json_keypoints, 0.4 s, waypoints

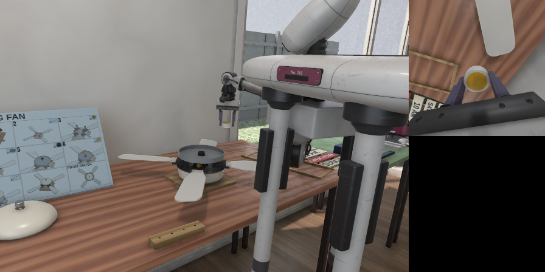R 799 -68 170, 0 0 -100, 55 83 0, 51. Base. Camera -510 637 490, 88 -39 -25, -40 -92 4
{"arm": {"points": [799.3, -68.0, 289.6, 779.4, -97.7, 169.6, 819.0, -38.2, 169.6]}, "base": [0.0, 0.0, 0.000]}

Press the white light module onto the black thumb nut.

{"arm": {"points": [692.1, 33.7, 289.0, 677.6, 6.5, 169.1, 705.5, 61.3, 169.0]}}
